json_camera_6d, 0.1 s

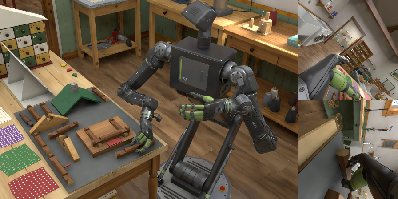R -62 224 1542, -66 75 0, 52 46 -72, 39, tips 15 20 124, 23 74 126, 7 74 125, -10 40 66, -22 39 59. L 148 5 1266, -91 -25 33, 42 -45 79, 96, tips 15 12 123, 21 -106 124, 4 -106 125, -13 -107 122, -28 -104 102. Base. Camera 1049, 0 -84 -54
{"right": {"position": [-0.062, 0.224, 1.542], "rotation": [0.541, 0.471, 0.696, 0.522, 0.461, -0.718], "gripper": 0.039, "thumb": [0.015, 0.020, 0.124], "index": [0.023, 0.074, 0.126], "middle": [0.007, 0.074, 0.125], "ring": [-0.010, 0.040, 0.066], "little": [-0.022, 0.039, 0.059]}, "left": {"position": [0.148, 0.005, 1.266], "rotation": [0.050, -0.856, -0.515, 0.416, -0.451, 0.790], "gripper": 0.096, "thumb": [0.015, 0.012, 0.123], "index": [0.021, -0.106, 0.124], "middle": [0.004, -0.106, 0.125], "ring": [-0.013, -0.107, 0.122], "little": [-0.028, -0.104, 0.102]}, "base": [0.000, 0.000, 0.000]}

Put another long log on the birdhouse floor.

{"right": {"position": [-0.062, 0.224, 1.542], "rotation": [0.541, 0.471, 0.697, 0.522, 0.461, -0.717], "gripper": 0.034, "thumb": [0.015, 0.024, 0.125], "index": [0.023, 0.068, 0.126], "middle": [0.007, 0.070, 0.126], "ring": [-0.010, 0.040, 0.066], "little": [-0.021, 0.039, 0.058]}, "left": {"position": [0.148, 0.005, 1.266], "rotation": [0.050, -0.856, -0.514, 0.416, -0.450, 0.790], "gripper": 0.096, "thumb": [0.015, 0.012, 0.123], "index": [0.021, -0.106, 0.124], "middle": [0.004, -0.106, 0.125], "ring": [-0.013, -0.107, 0.122], "little": [-0.028, -0.104, 0.102]}, "base": [0.000, 0.000, 0.000]}
